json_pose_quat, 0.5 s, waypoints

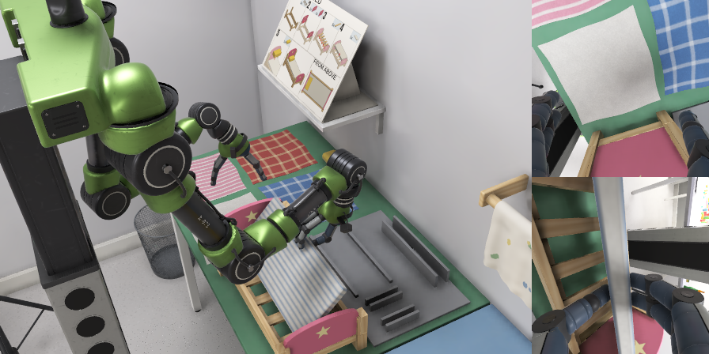R 434 -95 199, -73 5 -68, -68 0 73, 15, tips 0 -16 144, 12 15 146, -12 16 145. L 394 260 187, 0 0 -100, 90 -43 0, 126, tips 0 75 145, 12 -74 147, -12 -74 147. Base. Camera -46 -1121 1292, 28 74 -61, 91 -41 -8
{"right": {"position": [0.434, -0.095, 0.199], "rotation": [0.269, 0.640, -0.655, -0.298], "gripper": 0.015, "thumb": [0.000, -0.016, 0.144], "index": [0.012, 0.015, 0.146], "middle": [-0.012, 0.016, 0.145]}, "left": {"position": [0.394, 0.260, 0.187], "rotation": [0.001, -0.845, -0.535, 0.002], "gripper": 0.126, "thumb": [0.000, 0.075, 0.145], "index": [0.012, -0.074, 0.147], "middle": [-0.012, -0.074, 0.147]}, "base": [0.000, 0.000, 0.000]}

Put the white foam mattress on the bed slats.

{"right": {"position": [0.434, -0.095, 0.184], "rotation": [0.299, 0.625, -0.643, -0.325], "gripper": 0.000, "thumb": [0.000, 0.001, 0.137], "index": [0.012, -0.002, 0.139], "middle": [-0.012, -0.001, 0.137]}, "left": {"position": [0.394, 0.260, 0.188], "rotation": [0.001, -0.845, -0.535, 0.001]}}
